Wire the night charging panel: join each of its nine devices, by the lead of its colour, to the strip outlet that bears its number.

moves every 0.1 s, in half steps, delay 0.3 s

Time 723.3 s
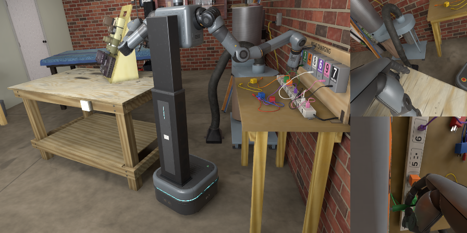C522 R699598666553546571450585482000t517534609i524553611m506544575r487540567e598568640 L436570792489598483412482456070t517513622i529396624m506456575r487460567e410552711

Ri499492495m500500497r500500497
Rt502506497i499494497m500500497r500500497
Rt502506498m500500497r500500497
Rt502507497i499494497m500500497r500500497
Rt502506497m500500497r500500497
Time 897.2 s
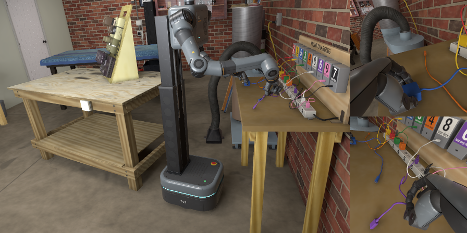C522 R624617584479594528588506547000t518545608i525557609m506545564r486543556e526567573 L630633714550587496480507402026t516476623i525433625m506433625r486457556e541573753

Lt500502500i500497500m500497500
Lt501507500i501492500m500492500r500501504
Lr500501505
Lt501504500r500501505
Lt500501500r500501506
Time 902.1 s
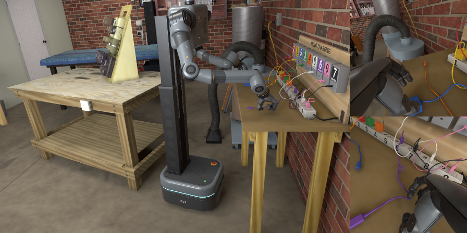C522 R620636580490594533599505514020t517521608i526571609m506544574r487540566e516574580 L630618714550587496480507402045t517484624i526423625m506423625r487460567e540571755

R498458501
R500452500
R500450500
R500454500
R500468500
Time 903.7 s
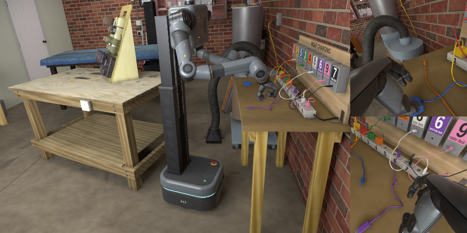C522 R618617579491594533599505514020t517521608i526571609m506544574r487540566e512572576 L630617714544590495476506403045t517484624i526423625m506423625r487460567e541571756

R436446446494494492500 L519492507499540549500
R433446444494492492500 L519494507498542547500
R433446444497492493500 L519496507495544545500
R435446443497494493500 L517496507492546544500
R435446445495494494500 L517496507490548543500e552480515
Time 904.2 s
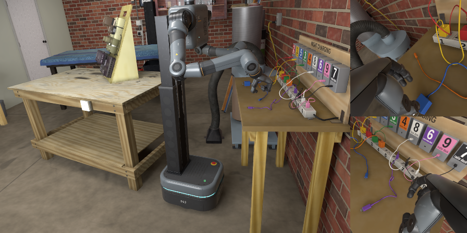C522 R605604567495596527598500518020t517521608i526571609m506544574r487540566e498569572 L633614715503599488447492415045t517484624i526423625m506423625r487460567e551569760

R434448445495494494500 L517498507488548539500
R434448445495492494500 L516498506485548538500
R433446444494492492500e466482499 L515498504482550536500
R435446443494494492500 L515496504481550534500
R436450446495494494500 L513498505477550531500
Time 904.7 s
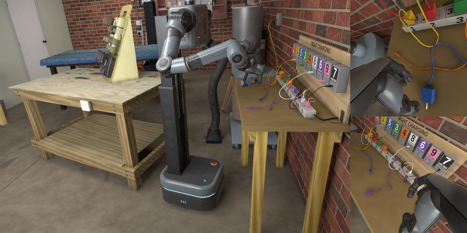C522 R587590552501598522597493525020t517521608i526571609m506544574r487540566e484562568 L636613717459591490425461446045t517484624i526423625m506423625r487460567e564564764

R440452449496494495500 L513498505474550528500
R450460457496494495500 L513498505473550526500
R462468467496496497500 L513498505469550524500
R473480477499498498500 L513498505467550523500
R484486485499498498500 L513496505465550519500e542474500
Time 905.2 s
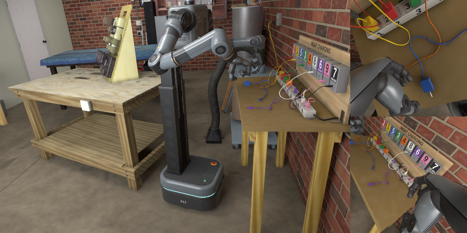C522 R569575537507598517594488531020t517521608i526571609m506544574r487540566e475557568 L639612719431573501427432494045t517484624i526423625m506423625r487460567e576560764

R492494493 L512496506463548516500e540472501
L510496506460546515500e535484490
R500500500 L509496505458546514500e535480490
L509496505456544510500e538478491
L510496506455542508500e535478490
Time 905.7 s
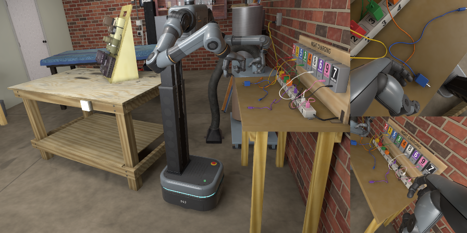C522 R563570531510598515593486534020t517521608i526571609m506544574r487540566e473555567 L642611720422561516451426546045t517484624i526423625m506423625r487460567e587555762

L507498505452540507500e532486484
L504502503451538504500e530486483
L497510499450536502500
L491520495452532501500e521498479
L484530490453528500500e518506478
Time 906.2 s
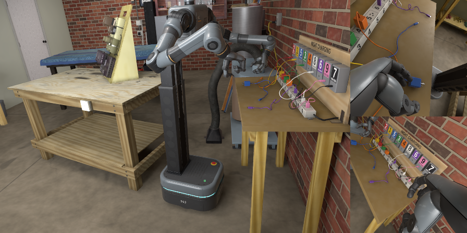C522 R563570531509598515593486534020t517521608i526571609m506544574r487540566e473555567 L644610722424561522486451586045t517484624i526423625m506423625r487460567e597551759

L484532490460522499500e510512475
L481532489469518500500
L487524491479512499500
L490516494487506500500
hold
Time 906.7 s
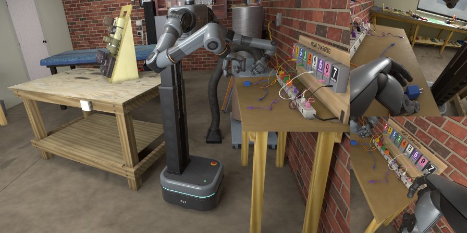C522 R563570531509598515593486534020t517521608i526571609m506544574r487540566e473555567 L641617720429569513514496599045t517484624i526423625m506423625r487460567e602552752

hold
hold
L494506496
L488512493500498500500
L478522486499496498500
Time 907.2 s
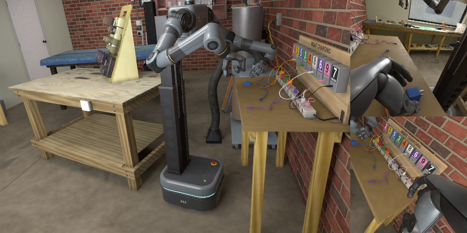C522 R563570531509598515593486534020t517521608i526571609m506544574r487540566e473555567 L640620718430571510519504598045t517484624i526423625m506423625r487460567e602553750

L471528481499492498500
L472534483
L480536487500496500500
L490536494
L497532499
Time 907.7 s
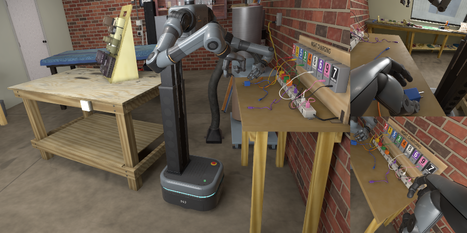C522 R563570531509598515593486534020t517521608i526571609m506544574r487540566e473555567 L635625715430571507515504599045t517484624i526423625m506423625r487460567e598556752

L502524499
L500516500
hold
hold
hold
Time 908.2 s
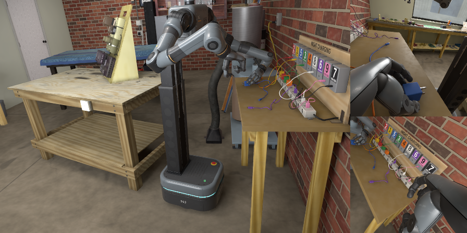C522 R563570531509598515593486534020t517521608i526571609m506544574r487540566e473555567 L633634713430571507513504599045t517484624i526423625m506423625r487460567e598559748

hold
Lt500497500i500505500m500503500
Lt500495500i499507499m500506500
Lt500495500i499507499
Lt500495500i499507500m500506500
Lt500496500m500506500
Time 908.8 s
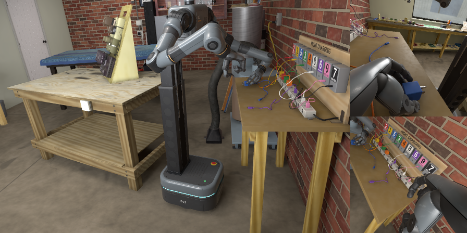C522 R563570531509598515593486534020t517521608i526571609m506544574r487540566e473555567 L633634713430571507514504599039t517482624i526427625m506426625r487460567e598559748

Lt500496500i500505500m500506500
Lt500501500i500500499m500506500
Lm500506500
Lt501492499i500506499m500503499r500500499
Lt501482496i499510498m500505497r500500497
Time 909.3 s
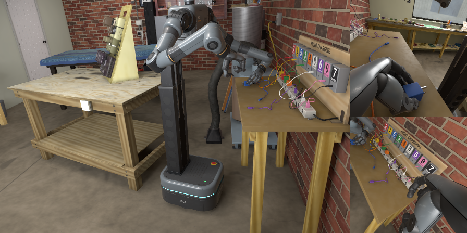C522 R563570531509598515593486534020t517521608i526571609m506544574r487540566e473555567 L633634713430571507514504599029t517479624i525432625m506434625r487460567e598559748

Lt502476494i499512498m500507496
Lr500500497
Li499512497m500509496r500500497
Lr500500497
Lr500500497
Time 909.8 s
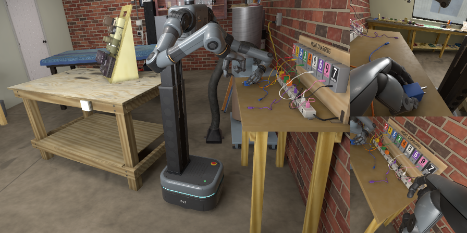C522 R563570531509598515593486534020t517521608i526571609m506544574r487540566e473555567 L633634714430571507514504599026t516477623i525434625m506435625r487460564e598559748

hold
Lr500499497
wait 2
L500498500t503471491i499516495m500513495r500499498
L500496500t504468489i499518494m500515494
L500488500t504467488i498519493m500516493r500499499
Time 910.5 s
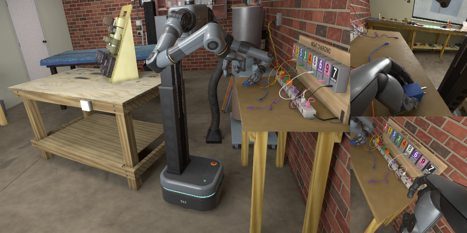C522 R563570531509598515593486534020t517521608i526571609m506544574r487540566e473555567 L633634714430571507514504599026t516477623i525434625m506435625r487459558e598559748

L500480500502500499500
L500468500t505467488
L502458499503504501500
L504450494507506501500
L508446485512508501500
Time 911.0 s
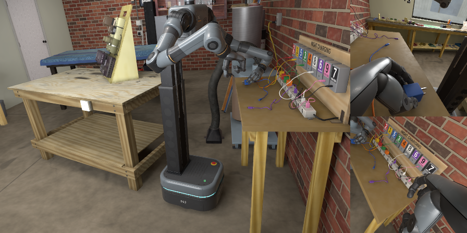C522 R563570531509598515593486534020t517521608i526571609m506544574r487540566e473555567 L633631713430571507514503599025t516476623i525434625m506435625r486458557e597558750

L515448471521508498500
L522452458531508496500
L528460444540504492500
L535468434548500488500
L539476428551496482500
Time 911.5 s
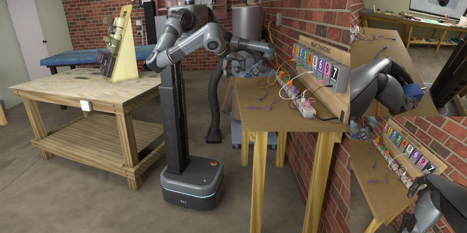C522 R563570531509598515593486534020t517521608i526571609m506544574r487540566e473555567 L636616708432570524521487597025t516476623i525434625m506435625r486458557e599554753

L539478425555492476500
L539480425554488469500
L539480428551486467500
L536480432549486463500
L535480434545486460500
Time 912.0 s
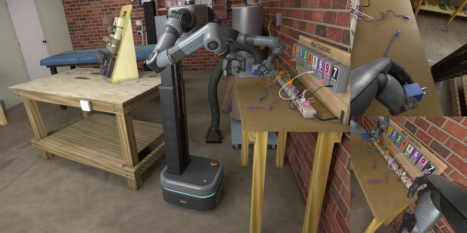C522 R563570531509598515593486534020t517521608i526571609m506544574r487540566e473555567 L645609692441563551511444582025t516476623i525434625m506435625r486458557e608551743

L533482435542486458500
L530482439540486454500
L529482441538486450500
L528484444535486448500t506467488
L528486448529486446500e509484440
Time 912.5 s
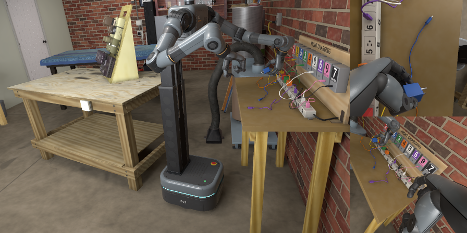C522 R563570531509598515593486534020t517521608i526571609m506544574r487540566e473555567 L656604673456555571471416547025t516476623i525434625m506435625r486458557e618546721

L525486450525488446500
L524486453520488446500
L525490455515488444500
L530496457507492446500
L533504457501496451500
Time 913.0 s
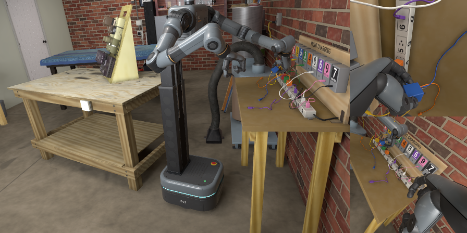C522 R563570531509598515593486534020t517521608i526571609m506544574r487540566e473555567 L665599659472553580428434518025t517476623i525434625m506435625r486458557e620543704

L538516459494498456500
L542526462488502461500
L543532466483506468500
L540538472481508474500
L532538480483508479500
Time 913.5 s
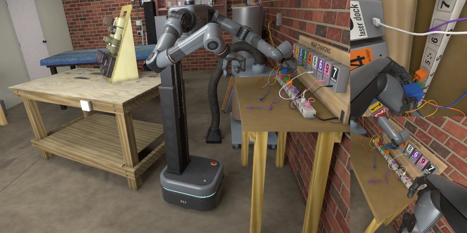C522 R563570531509598515593486534020t517521608i526571609m506544574r487540566e473555567 L675602647494562579405472514025t517476623i525434625m506435625r486458557e617543692

L524532486486508485500
L516524492490506489500
L509516496493504495500
L504508498
hold
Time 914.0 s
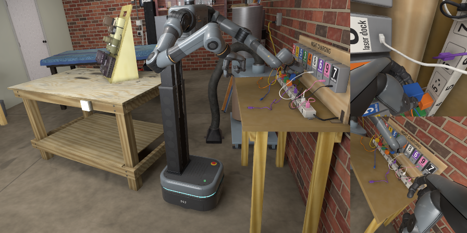C522 R563570531509598515593486534020t517521608i526571609m506544574r487540566e473555567 L684610641510571569403492522025t517476623i525434625m506435625r486458557e614546690

hold
L500500500
hold
hold
L499500503
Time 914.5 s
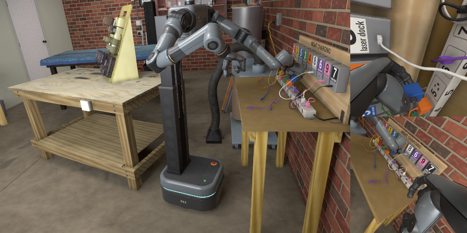C522 R563570531509598515593486534020t517521608i526571609m506544574r487540566e473555567 L684611641511572568403493523025t517476623i525434625m506435625r486458557e614546690

R497500499 L500500504 B500500497
R493498499500502500500 L502500508 B500500493
R488498497 L503500510500498500500 B500500489
R482500495500504500500 L502498514502496499500 B500500485
R481502493500504500500 L503498521t505467489i498520493m500515494 B500500482
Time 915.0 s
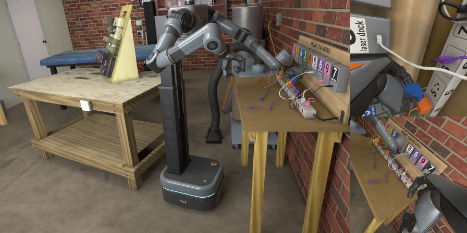C522 R562570531509598515593486534020t517521608i526571609m506544574r487540566e473555567 L685611641511572568403493524025t517476623i525434625m506435625r486458557e614546690

R482500495 L504498527500496500500e512496525 B500500479
R488498497500502500500 L507500532500494500500 B500500479
R494500501 L509500538500494500500 B500500479
L509500542500492500500 B500500481
R503500501 L510498544500492500500 B500500482
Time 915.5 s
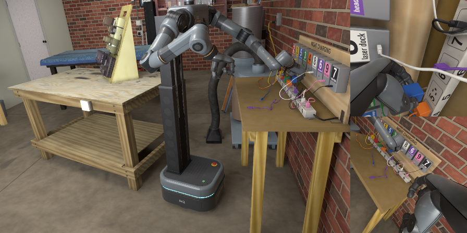C522 R549570527511598514596486525020t517521608i526571609m506544574r487540566e465555572 L683611635514572568404493526025t517477624i525434625m506435625r486458557e617546688

R504500500 L509498542500494500500 B500500485
R509500500500498500500 L509500538500494500500 B500500488
R514500502 L507500532500494500500 B500500493
R518498505500496500500 L507500528500494500500
R520498504 L507500523
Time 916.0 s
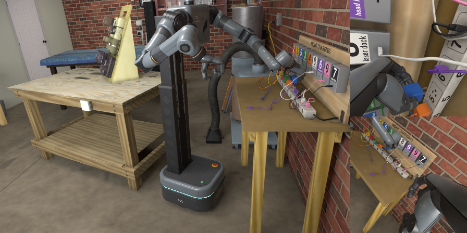C522 R539570525512598513597486518020t517521608i526571609m506544574r487540566e458555576 L683611635514572568404493527025t517477624i525434625m506435625r486458557e621546690

R517500503500496500500 L504500518500498500500
R510500502 L502500513500498500500
R503500501
hold
hold
